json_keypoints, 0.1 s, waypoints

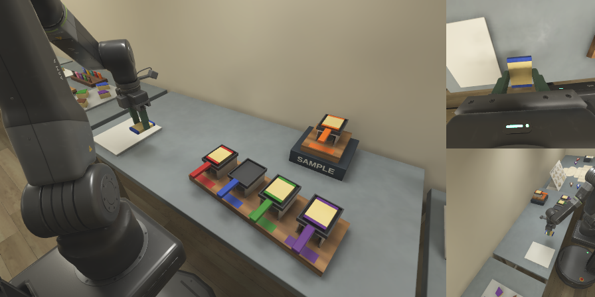R 356 239 127, 0 1 -100, -5 -100 -1, 49. Base. Camera 26 -385 512, 60 50 -62, 60 -80 -5
{"arm": {"points": [356.8, 238.4, 247.3, 358.1, 273.5, 127.6, 354.9, 205.0, 127.1]}, "base": [0.0, 0.0, 0.000]}

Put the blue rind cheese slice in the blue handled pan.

{"arm": {"points": [363.6, 179.7, 247.6, 363.5, 213.2, 127.5, 363.1, 146.0, 127.6]}, "base": [0.0, -0.1, 0.000]}
